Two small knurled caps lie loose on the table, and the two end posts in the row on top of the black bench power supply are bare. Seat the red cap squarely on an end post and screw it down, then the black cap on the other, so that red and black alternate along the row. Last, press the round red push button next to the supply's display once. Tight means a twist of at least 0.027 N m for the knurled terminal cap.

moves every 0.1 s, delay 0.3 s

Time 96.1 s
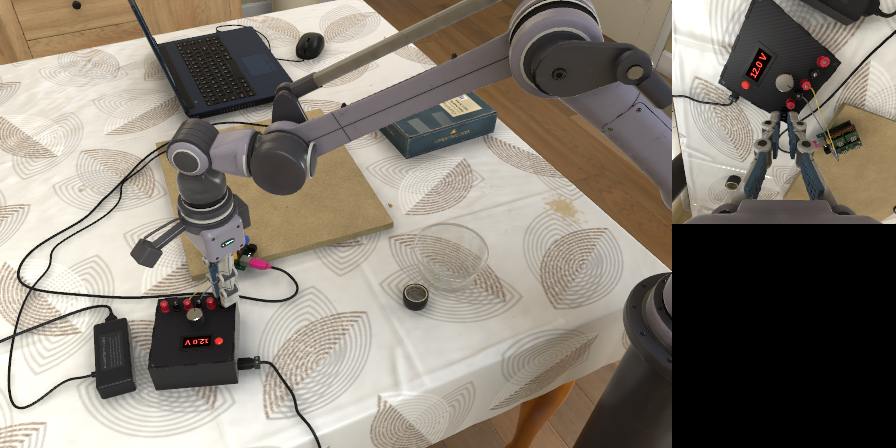C544 R462660385500600500436500577009

R499500496500559500500
R499500497500548500500
R499500498500525500500
hold
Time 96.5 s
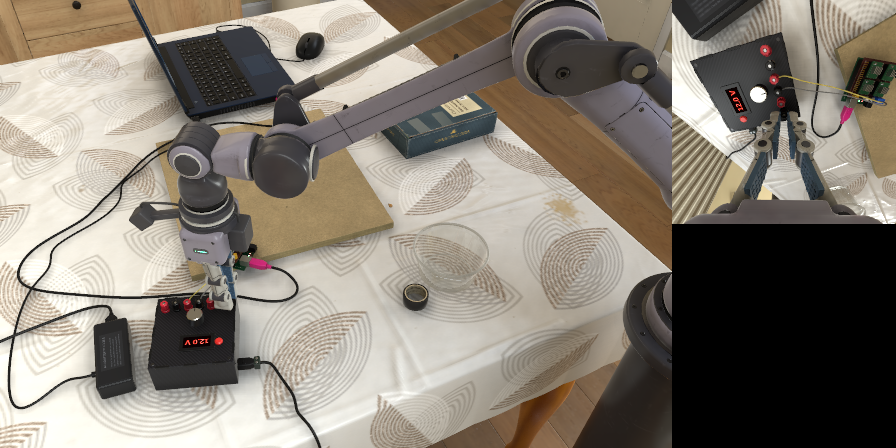C544 R462660383500600500528500596009

hold
hold
R501500502499476500506
R501500503499452500500
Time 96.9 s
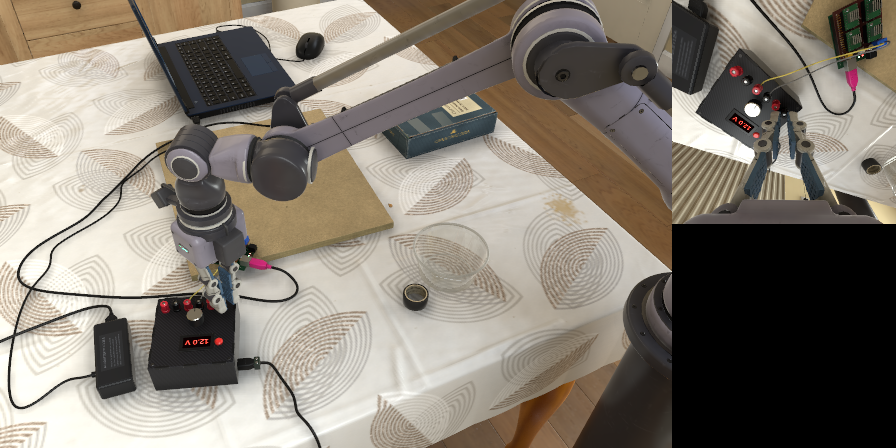C544 R462660382500600500566499575009

R501500504500442500500
R501500504500442501500
R500500504500442500500
R499500503500442500500
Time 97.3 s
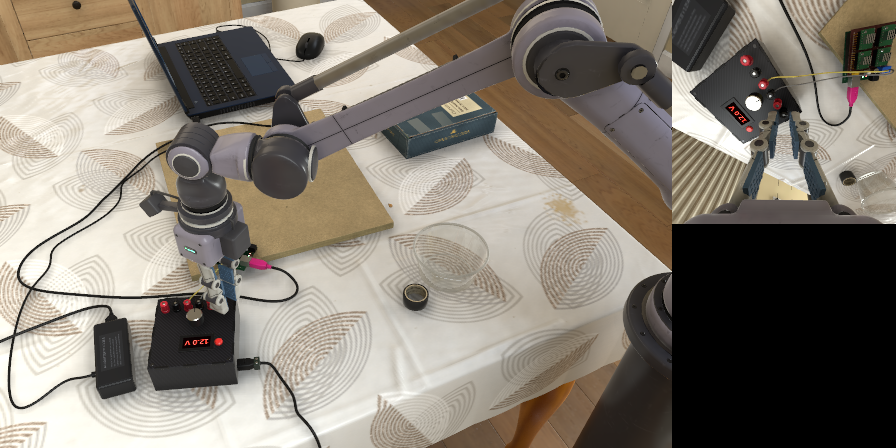C544 R462660383500600500537500593015

R498500503500442500500
R498500503500449500493
R499500500500489500500
R501500498500532500500
